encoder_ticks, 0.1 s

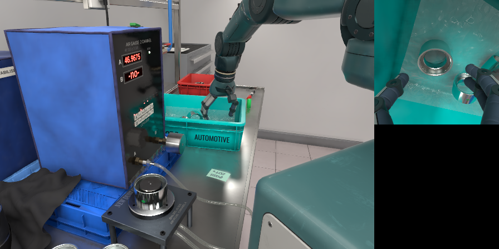R joints 19 -7 76 48 0 43 -90, 679 -147 899, 22 -5 -98, 20 98 0, 72, tips 0 -44 122, 10 43 123, -10 43 123. Torso joints 777. Camera 49 287 1187, 82 -42 -39, -45 -89 0
2259,1973,2910,2594,2049,2541,1019,72,0,-44,122,10,43,123,-10,43,123,777

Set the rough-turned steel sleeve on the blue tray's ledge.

2249,1985,2976,2538,2047,2526,1030,72,0,-43,122,10,43,123,-10,43,123,777
